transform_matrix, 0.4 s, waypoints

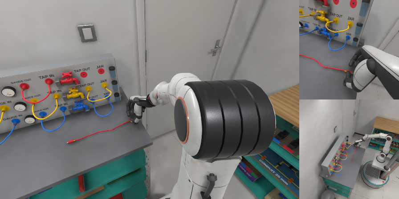R 569 4 15, -2 42 -91, 100 5 0, 10, tips 24 44 155, 25 90 157, 9 61 101, -14 57 87, -31 57 79. Base. Head -23 38. Camera 20 122 594, 72 -31 -62, -40 -92 0
matrix: -0.047 0.999 -0.020 0.569 0.907 0.051 0.418 0.004 0.418 0.001 -0.908 0.015; gripper: 0.010; thumb: 0.024 0.044 0.155; index: 0.025 0.090 0.157; middle: 0.009 0.061 0.101; ring: -0.014 0.057 0.087; little: -0.031 0.057 0.079
base: 0.000 0.000 0.000
head: -0.409 0.672

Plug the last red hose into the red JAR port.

matrix: -0.046 0.999 -0.020 0.558 0.908 0.050 0.416 0.032 0.416 0.001 -0.909 0.065; gripper: 0.011; thumb: 0.024 0.043 0.155; middle: 0.008 0.061 0.105; ring: -0.014 0.056 0.093; little: -0.031 0.057 0.081
head: -0.398 0.674
